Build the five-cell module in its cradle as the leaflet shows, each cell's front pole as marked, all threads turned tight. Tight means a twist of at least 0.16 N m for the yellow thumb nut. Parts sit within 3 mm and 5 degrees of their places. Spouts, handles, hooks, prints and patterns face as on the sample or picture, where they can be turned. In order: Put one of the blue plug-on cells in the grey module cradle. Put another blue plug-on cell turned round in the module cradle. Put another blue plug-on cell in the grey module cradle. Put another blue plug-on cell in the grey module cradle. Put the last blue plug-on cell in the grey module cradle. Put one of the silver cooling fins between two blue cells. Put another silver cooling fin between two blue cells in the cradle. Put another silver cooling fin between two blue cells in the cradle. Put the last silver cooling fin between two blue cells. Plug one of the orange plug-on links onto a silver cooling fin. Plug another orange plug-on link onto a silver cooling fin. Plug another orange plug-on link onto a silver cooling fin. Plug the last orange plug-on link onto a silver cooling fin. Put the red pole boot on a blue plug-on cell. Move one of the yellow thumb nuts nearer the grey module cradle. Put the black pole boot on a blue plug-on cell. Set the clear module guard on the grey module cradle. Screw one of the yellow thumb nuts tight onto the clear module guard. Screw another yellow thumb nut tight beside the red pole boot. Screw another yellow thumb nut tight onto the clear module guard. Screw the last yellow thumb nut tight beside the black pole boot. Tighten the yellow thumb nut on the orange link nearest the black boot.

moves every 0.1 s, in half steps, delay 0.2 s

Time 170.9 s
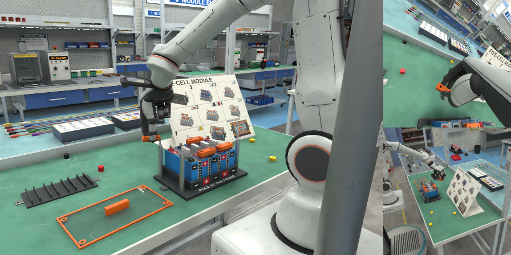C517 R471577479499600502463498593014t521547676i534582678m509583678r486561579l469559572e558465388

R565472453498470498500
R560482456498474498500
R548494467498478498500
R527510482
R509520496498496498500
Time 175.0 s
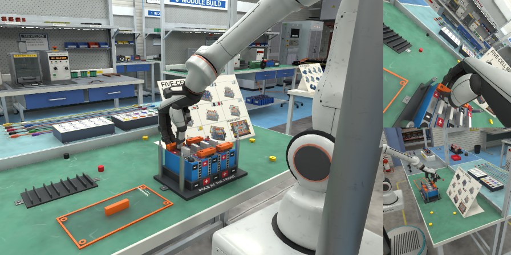C517 R488580466504600506439498579013t520546676i534580677m509581677r486561579l469559572e572465376

R509520502490500508500t500499500i501500500m500499500
R506514501t500499500i501501500m500501500
R506506499t500498500i500501500m500502500
R505500497t500498500i500502500m500502500
R503498497t500496500i500503500m500503500
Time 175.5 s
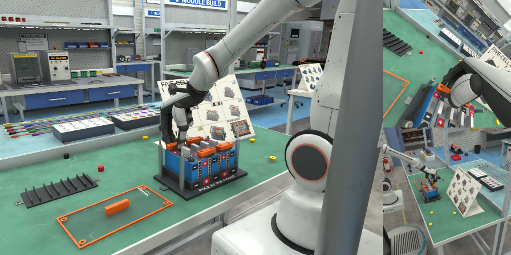C517 R488580466499600501439499579017t520544676i534582678m509583677r486561579l469559572e572465375

R502498500t501495500i500507500m500506500r500498506l501497504
Ri500507500m500507500r500498505l501496505
Rt502495501m500504501r500497509l501497508
Ri500502500r500499506l500499505
R502492498r499500505
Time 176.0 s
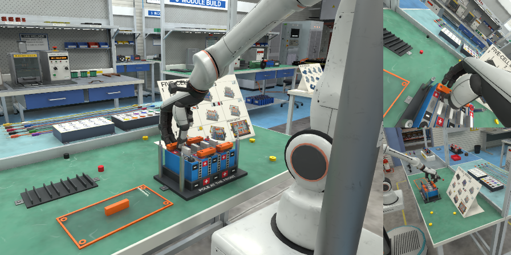C517 R489580466499600500439499579026t521543676i534590678m509591677r486559584l470556577e572465375

R502474498r500500503l501500502
R488454501500502500500t500492501i500503500m500503500r500500503l501500502
R464438506500504500500l501500503
R439446509500506500500t500499500r500499502
R415476512498508500500t500503499r500499502l500500502
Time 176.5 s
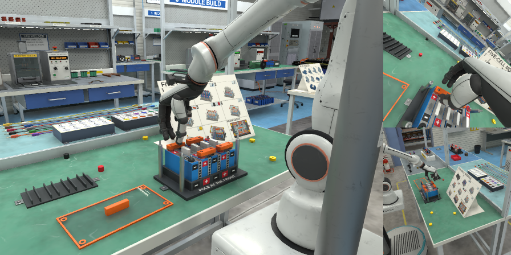C517 R487573466499600500440499580034t522536677i534592678m509592678r486558592l470555582e574465373

R401504514498510500500
R397514514500510500500
R398516512502510500500
R398516512500512502500
R398518512500512502500
